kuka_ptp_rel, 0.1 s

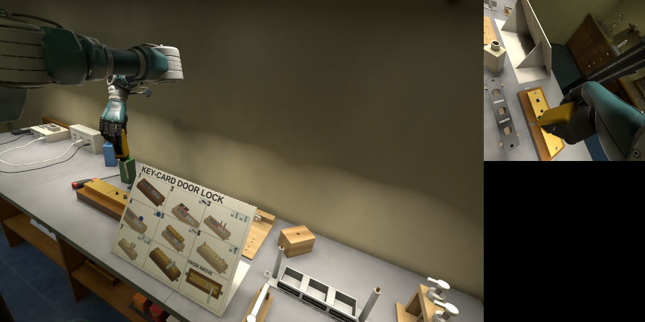R joints 88 8 -106 85 -66 98 41, 415 38 280, 1 5 -100, -83 -55 -4, 35, tips 23 20 125, 21 71 126, 4 69 126, -13 67 121, -28 65 109. Torso joints 908. Base. Camera -179 -702 637, 84 33 -42, 41 -91 11

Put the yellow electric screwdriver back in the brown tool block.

PTP_REL {A1 0.64, A2 1.85, A3 -0.77, A4 1.62, A5 -2.19, A6 0.69, A7 -3.95}
GRIP(20.6)
